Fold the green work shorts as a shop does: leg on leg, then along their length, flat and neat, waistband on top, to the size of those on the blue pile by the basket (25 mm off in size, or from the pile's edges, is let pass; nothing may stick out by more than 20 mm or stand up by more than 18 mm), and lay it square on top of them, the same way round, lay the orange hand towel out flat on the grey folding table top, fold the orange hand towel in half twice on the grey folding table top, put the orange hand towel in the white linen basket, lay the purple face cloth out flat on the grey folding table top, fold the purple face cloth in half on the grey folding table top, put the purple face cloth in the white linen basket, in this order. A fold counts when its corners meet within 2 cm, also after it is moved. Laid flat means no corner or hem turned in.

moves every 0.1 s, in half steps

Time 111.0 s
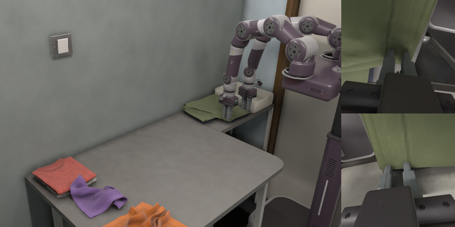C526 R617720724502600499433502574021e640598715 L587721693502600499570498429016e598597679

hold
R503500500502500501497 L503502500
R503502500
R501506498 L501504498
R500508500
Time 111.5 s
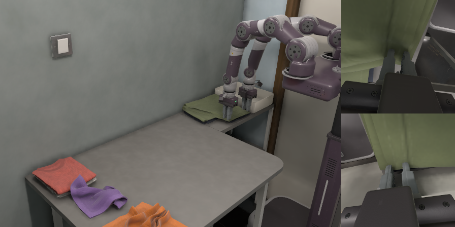C526 R617721724501600500433501574018e640598715 L587722693502600499570498429016e598597679

R503508500 L501506498
hold
R503506500498500499503
hold
R503508500 L501506498
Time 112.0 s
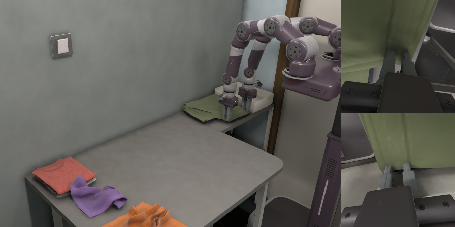C526 R617721724501600499433502574021e640599715 L587722693502600499570498429016e598597679

R503508500500500500497 L501508498
R503506500
L501506498
hold
hold
R503492500 L501492498
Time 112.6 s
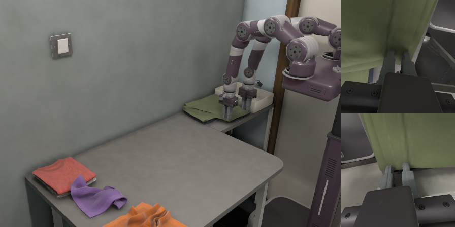C526 R617721724501600499432501574018e640599715 L587722693502600499570498429016e598597679

R501476498503502500503 L501476498499500502500
R500460500 L500460500500500503500
R498448499502500501500 L500450500
R497456503 L497456500
R493472508 L489470504
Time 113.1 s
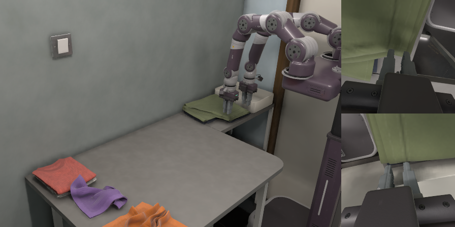C526 R616712724500600500433500574021e641590714 L586713693500600499570499429016e599588677

R486484519 L471482515
R474488530 L454488526
R469494536 L445492530
R470496538 L444494531500502503500
R474496533 L451496526
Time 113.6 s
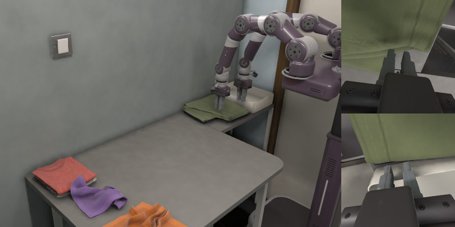C526 R609709732501600500433501574021e641591718 L574710699500600499570499428016e595589677

R482498524 L463496518
R491498513 L481498510
L495498503
hold
hold
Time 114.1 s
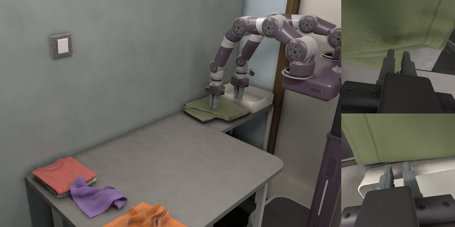C526 R607709735501600500433500574021e641593719 L568709702500600499569500428016e593592676

R501498498
L503498500
Re500502500 Le501504498
Re503504500 Le501504498
Re504504498 L501496498e503504497
R503496500e506504500 Le503504497
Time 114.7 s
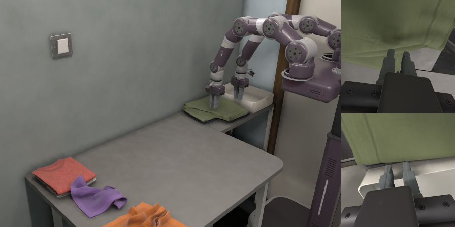C526 R607709735501600500433500574021e642593719 L569709702499600499569500428016e594592676

Re504504498 Le503506497
Re503506500 Le503506497
Re503506500 L503498500e501506498
Re503506500 Le501506498
Re503506500 Le501506498
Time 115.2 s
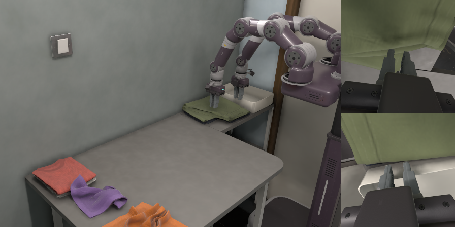C526 R607708735500600500433500574021e643594719 L569709702499600499569500428016e595593675

Re503506500 Le501506498
Re503506500 Le501506498
Re503506500 Le501506498
Re500506500 Le501506498
Re500504500 Le500504500
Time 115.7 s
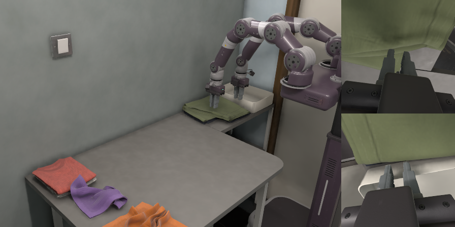C526 R607708735501600500433500574021e644594718 L569709702499600499569500428016e595593674

Re500504500 Le500504500
R501500498
Re500504500 Le500504500
Re500504500 Le500504500
Re502504501 Le500504500
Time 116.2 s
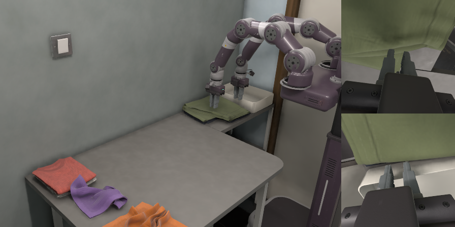C526 R607709735501600500433500574021e644595718 L569709702500600499569500428016e596593674

Re502504501 Le500504500
Re502504501 Le500504500
hold
hold
hold
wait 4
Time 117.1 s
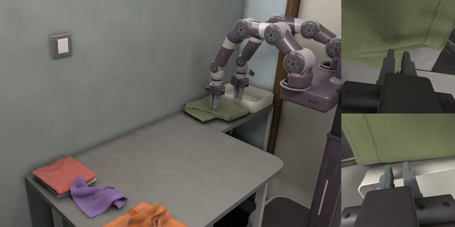C526 R607709735501600500433500574021e644595718 L569709702500600499569500428016e596594674

hold
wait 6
L501498498500508500500
L501498498500518500500
L502498501500526500500
R501500498 L502500501500530500503
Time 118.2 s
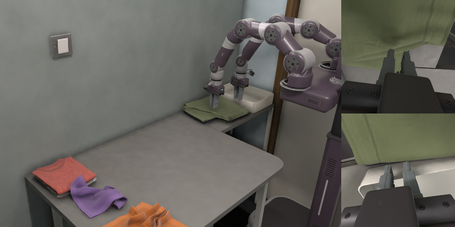C526 R607709735501600500433500574021e644595718 L568709702500600499558500419016e596594674

R501504498 L500502500500532500500
R503506500 L500502500500530500500
R503506500 L500502500502520501500
R503510500 L500508500502512501500
R501522498 L501524498
